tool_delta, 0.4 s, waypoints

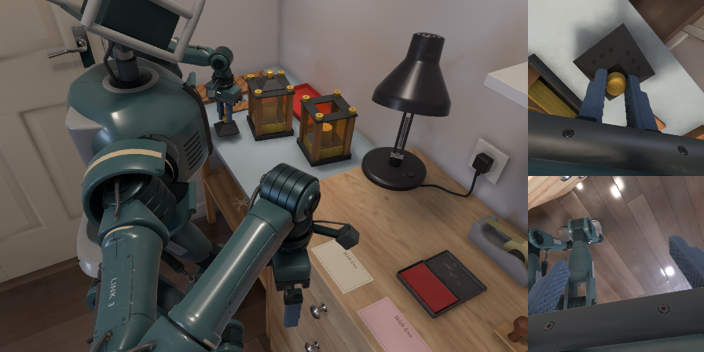R 33 564 366, 0 100 -1, 13 -1 -99, 110. L -130 749 1135, -1 100 1, -85 -2 53, 21. Base. Camera 1597, 0 67 75, 100 0 0

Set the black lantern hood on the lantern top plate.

R500500500 L490460344500500500493 B500500500
